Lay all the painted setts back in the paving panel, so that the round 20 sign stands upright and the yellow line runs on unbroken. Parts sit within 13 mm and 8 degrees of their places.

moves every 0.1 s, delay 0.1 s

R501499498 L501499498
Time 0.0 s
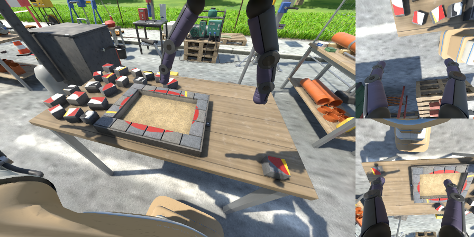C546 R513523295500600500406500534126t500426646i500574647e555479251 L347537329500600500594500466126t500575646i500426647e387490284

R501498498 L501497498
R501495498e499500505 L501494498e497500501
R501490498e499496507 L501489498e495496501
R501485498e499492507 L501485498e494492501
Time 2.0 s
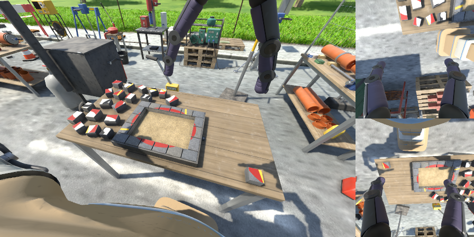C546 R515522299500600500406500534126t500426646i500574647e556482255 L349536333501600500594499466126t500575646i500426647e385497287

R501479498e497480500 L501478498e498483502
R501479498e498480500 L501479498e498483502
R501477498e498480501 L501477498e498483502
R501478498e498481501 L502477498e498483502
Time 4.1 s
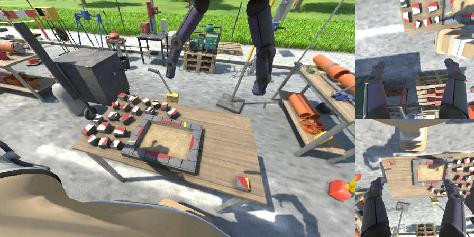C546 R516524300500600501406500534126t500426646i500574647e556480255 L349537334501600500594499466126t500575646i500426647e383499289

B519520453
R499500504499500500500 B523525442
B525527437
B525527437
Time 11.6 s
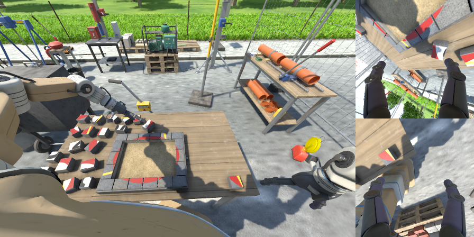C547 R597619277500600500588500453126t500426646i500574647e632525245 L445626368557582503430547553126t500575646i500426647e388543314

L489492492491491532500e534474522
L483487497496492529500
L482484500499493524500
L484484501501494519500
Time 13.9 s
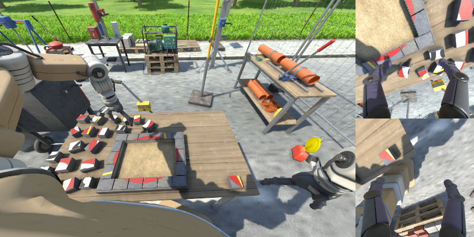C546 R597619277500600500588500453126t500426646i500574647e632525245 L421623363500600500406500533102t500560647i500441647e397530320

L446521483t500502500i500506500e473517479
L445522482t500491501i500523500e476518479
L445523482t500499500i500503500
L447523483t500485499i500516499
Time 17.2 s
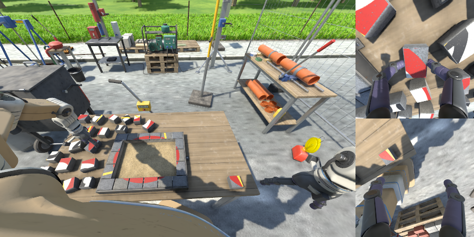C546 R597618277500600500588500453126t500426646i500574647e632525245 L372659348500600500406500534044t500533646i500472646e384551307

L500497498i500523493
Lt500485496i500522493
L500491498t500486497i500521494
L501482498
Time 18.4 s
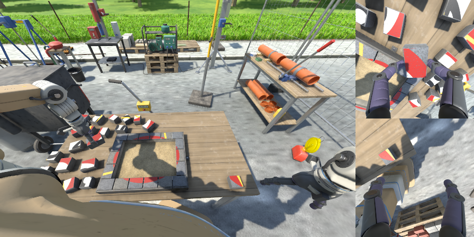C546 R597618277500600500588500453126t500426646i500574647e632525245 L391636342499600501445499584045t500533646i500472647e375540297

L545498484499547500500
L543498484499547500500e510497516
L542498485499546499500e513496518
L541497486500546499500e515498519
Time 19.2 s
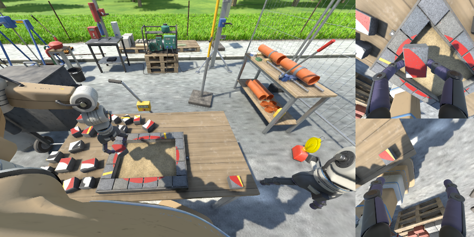C546 R597618277500600500588500453126t500426646i500574647e632525245 L427637331499600500574501567045t500533646i500472647e385539310

L540497486500547500500t500486497
L539497486500547500500
L540498486500547500500
L541498485499547499500
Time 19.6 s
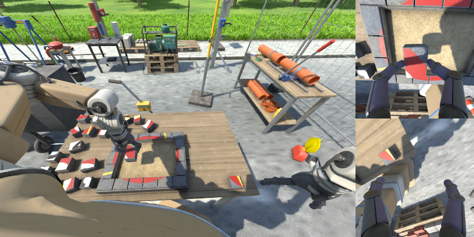C546 R597619277500600500588500453126t500426646i500574647e632525245 L444637325499600501600501502044t500533646i500472647e397539321

L541497485499546499500e543497519
L543497485500547500500
L544498484500546500500
L546498484499546499500
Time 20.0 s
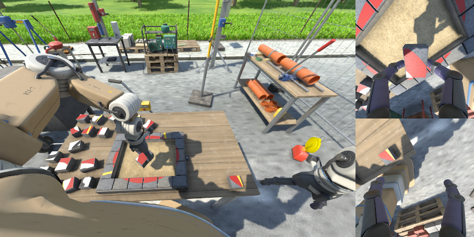C546 R597618277500600500588500453126t500426646i500574647e632525245 L462636319499600501577501436044t500533646i500472647e416539329

L548501483499545499500t500487497
L549503483500542499500
L543505484500535499500
L531507488500525500500
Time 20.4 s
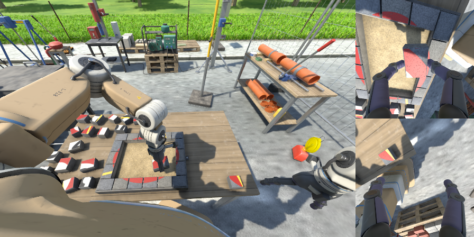C546 R597618277500600500588500453126t500426646i500574647e631525245 L483638312499600500522500403044t500533646i500472647e440540332

L517506494500514499500
L506502498500505499500
hold
hold
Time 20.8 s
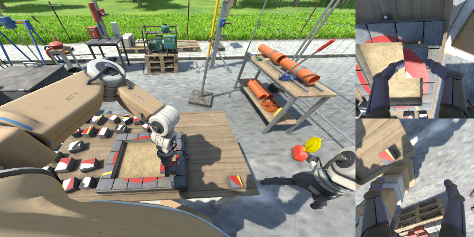C546 R596618277500600500588500453126t500426646i500574647e631525245 L490641310499600500504500400044t500533646i500472647e450543331

hold
hold
hold
L497498500
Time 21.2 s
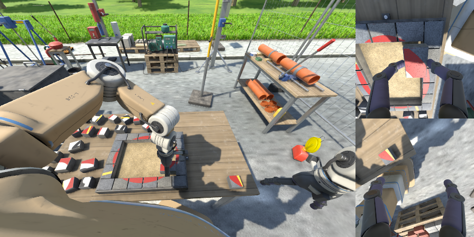C546 R596618277500600500588500453126t500426646i500574647e631525245 L490641310499600500505500400044t500533646i500472647e450543331

L496499500
hold
hold
hold
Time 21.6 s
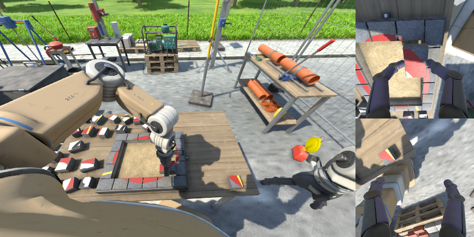C546 R597618277500600500588500453126t500426646i500574647e631525245 L489641311499600500505500400044t500533646i500472647e449543331

L499502500
L498506500500501500500
L498511500
L499515500501500499500
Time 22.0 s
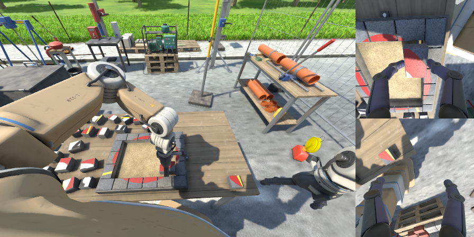C546 R596618277500600500588500453126t500426646i500574647e631525245 L489644311499600500504500400044t500533646i500472647e449544331

L499515499
L499512499
L499509499
L499508499
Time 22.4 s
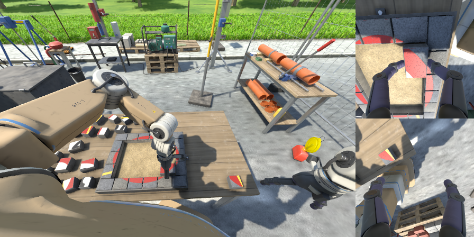C546 R596618277500600500588500453126t500426646i500574647e631525245 L489651311500600501504501400044t500533646i500472647e449550330

L499505500
L499502500
hold
Lt500488498
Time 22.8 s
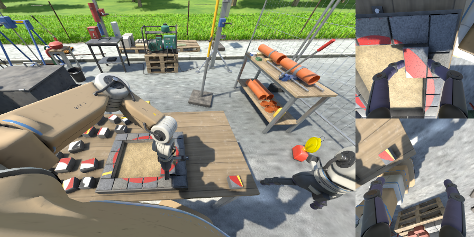C546 R596618277500600500588500453126t500426646i500574647e631525245 L489653311500600500504500400044t500533646i500472647e449552330

hold
hold
L499499499t500494499i500510497
L499497499500500500500t500500499i500500501
L499491499t500502500i500498500
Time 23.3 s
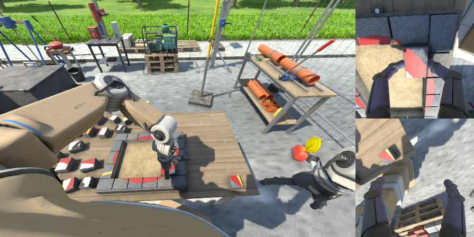C546 R596618277500600500588500453126t500426646i500574647e631525245 L489653311500600500504500400045t500534646i500472647e449552330

L498483499t500504500i500496500
L493475500500496500500t500510500i500487499e493481504
L484470503499491500500t500521500i500477499e484476505
L468474507499485500500t500525500i500472500
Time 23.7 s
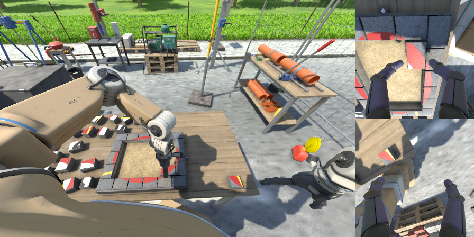C546 R596619277500600500588500453126t500426646i500574647e631525245 L487646311500600500508500400061t500542646i500464647e448548331

L453481510500480500500t500516500
L443490511500476500500
L439496511500472501500
L437499509500470501500
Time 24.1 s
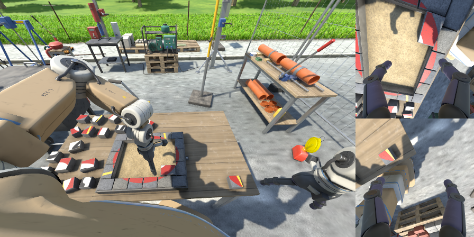C546 R596619277500600500588500453126t500426646i500574647e631525245 L466639316500600500539500408105t500561646i500440647e427541332

L438499508500469500500
L438499507500467500500
L438499505500466501500
L437499504500466501500
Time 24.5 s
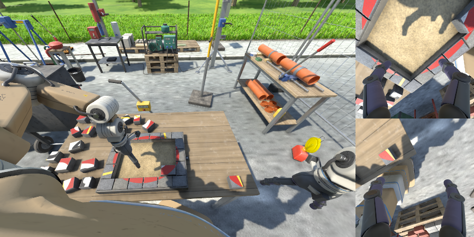C546 R597618277500600500588500453126t500426646i500574647e632525245 L440639319501600500577499437106t500561646i500439647e398540321

L436499503500466501500
L437499501500468501500
L438499500500469501500
L437500498501470501500
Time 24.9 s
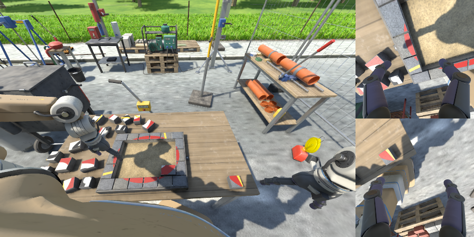C546 R597618277500600500588500453126t500426646i500574647e632525245 L413639321501600499598499482106t500561646i500439647e376541300

L439503496501472501500
L445509496500476501500
L451514496500480501500
L466516496500486501500
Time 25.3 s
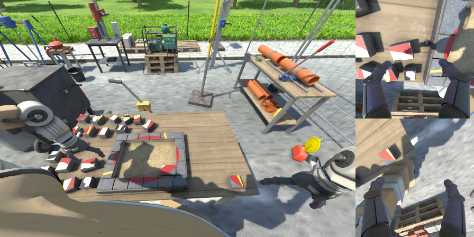C546 R597618277500600500588500453126t500426646i500574647e632525245 L388643320501600499598499521106t500561646i500439647e367541282

L481514497501492501500
L492508498
hold
hold
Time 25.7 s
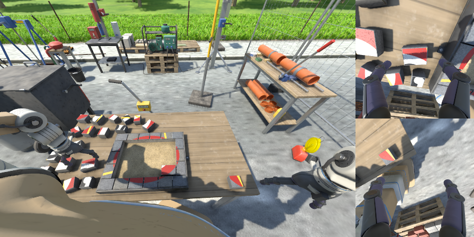C546 R597618277500600500588500453126t500426646i500574647e632525245 L380648319500600500595500532106t500561646i500439647e367542280

hold
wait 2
L502498499
L503498499
L503498499
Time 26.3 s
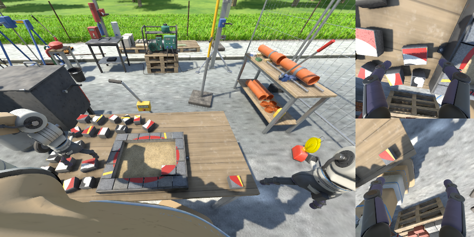C546 R597618277500600500588500453126t500426646i500574647e632525245 L380648319500600500595500531106t500561646i500439647e367542280

hold
hold
L500508498500499500500t500495500i500502500
L499517498t500486500i500511500
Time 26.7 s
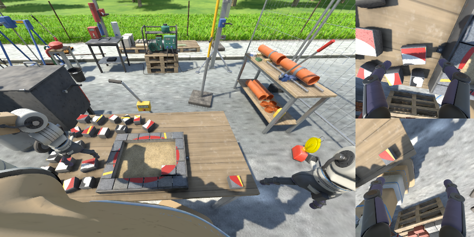C546 R597618277500600500588500453126t500426646i500574647e632525245 L381648319500600500595500531106t500561646i500439647e367542280

L500520499500499500500t500488500
L500519499i500511500
L500515498t500497500i500511500
L501509498t500497500i500511500
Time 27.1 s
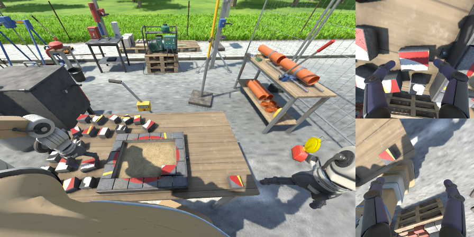C546 R597618277500600500588500453126t500426646i500574647e632525245 L380657319500600499594500533083t500549646i500450647e369543287

L501503498t500495500i500504500
Lt500493500i500505500
Lt500501500i500505499
Lt500493500i500520497
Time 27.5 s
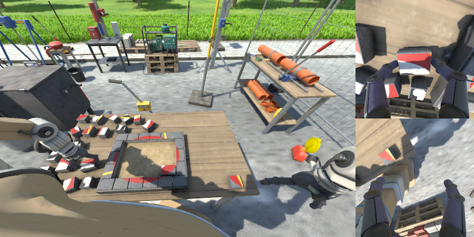C546 R597618277500600500588500453126t500426646i500574647e632525245 L381660319500600500594500533069t500543646i500458647e370543289

Lt500481497i500536491
L501498500t500471493i500545483
Lt500474495i500537488
Li500536489
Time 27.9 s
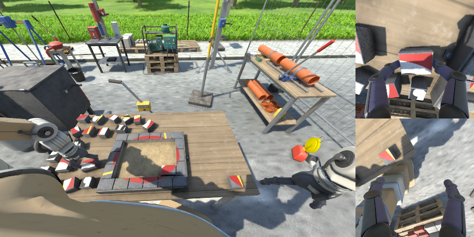C546 R597618277500600500588500453126t500426646i500574647e632525245 L381660319500600500595500533062t500543646i500464646e370543289

Lt500480496i500530492
Lt500484498i500525495
Lt500486498i500521496
Lt500487499i500519497
Lt500488499i500518497
L499497498
Lt500487498i500519496
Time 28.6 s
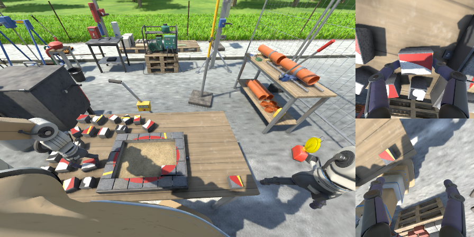C546 R597618277500600500588500453126t500426646i500574647e632525245 L380660319500600500595500533064t500543646i500463647e370543289

Lt500485498i500520496
L501498499
hold
L501493499t500487498
L500485499
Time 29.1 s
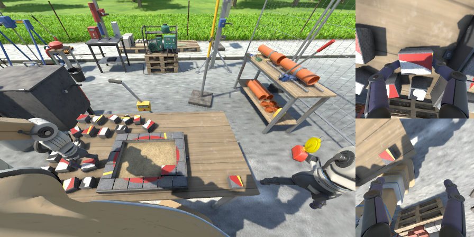C546 R597618277500600500588500453126t500426646i500574647e632525245 L380660319500600500594500533063t500543646i500463647e370543289

L501472499
L501458499
L508455501t500488499i500519497
L519460505500501500500
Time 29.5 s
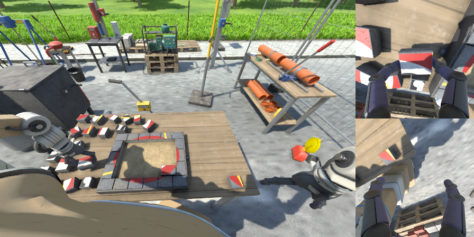C546 R597618277500600500588500453126t500426646i500574647e632525245 L381649319500600500595500533063t500543646i500463647e367541281

L533470510500503500500
L546481515499504500500
L555490518499505500500
L559495519500505500500i500518496
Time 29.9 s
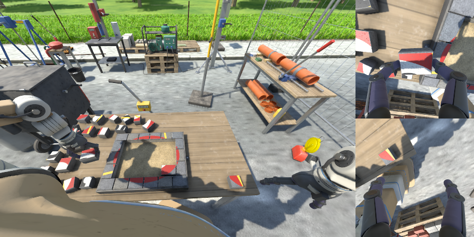C546 R597618278500600500588500453126t500426646i500574647e632525246 L393637323500600500596500529064t500543646i500463647e368540284

L558497518500505500500
L558498517500505499500
L558498517500506499500e539499547
L557497518500506499500
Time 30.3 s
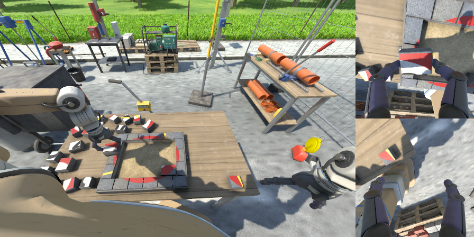C546 R597618277500600500588500453126t500426646i500574647e632525245 L418636331499600500598501522064t500543646i500463647e380541305

L558496520501506500500
L558497519500505499500
L557498517500505499500
L558499518501505500500
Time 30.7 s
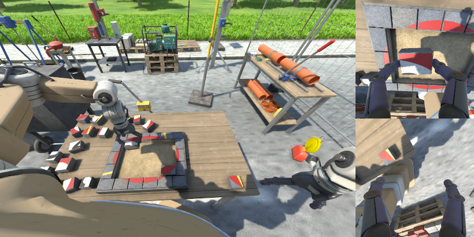C546 R597618277500600500588500453126t500426646i500574647e632525245 L442636340499600500599501514064t500543646i500463647e399541322

L554501517501505500500
L550504516501504499500
L539507512501503499500
L527508508
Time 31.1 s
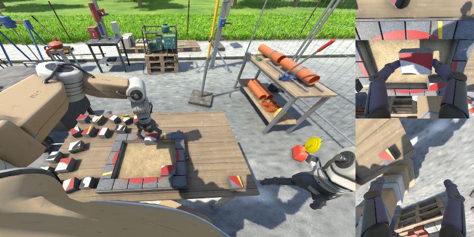C546 R597619277500600500588500453126t500426646i500574647e631525245 L465638348499600500600501507064t500543646i500463647e422544330

L513506504
hold
hold
hold
